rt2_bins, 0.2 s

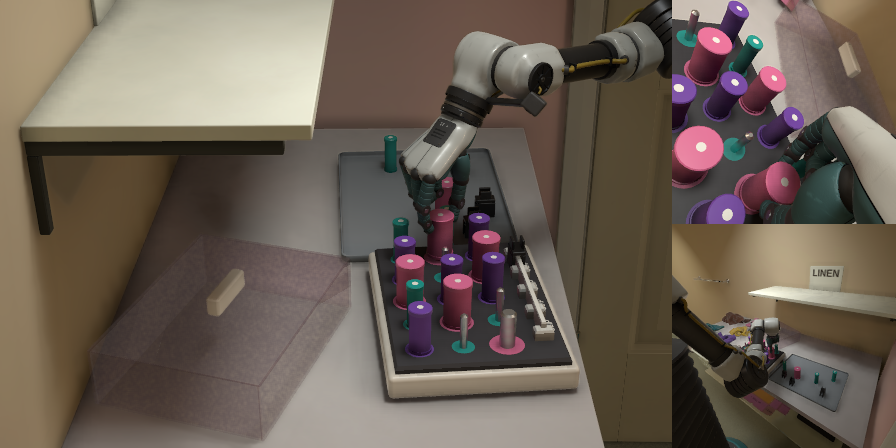R 434 -372 105, -2 0 -100, 99 15 -2, 19, tips 15 23 124, 15 68 125, 7 46 63, -10 43 56, -22 42 51. Base. Camera 1256 706 826, -46 -75 -47, -85 53 -3

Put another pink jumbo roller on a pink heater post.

0 128 128 124 128 128 128 244 128 122 129 127 133 129 128 128 128 128 128 128 128 128 128 128 128 128
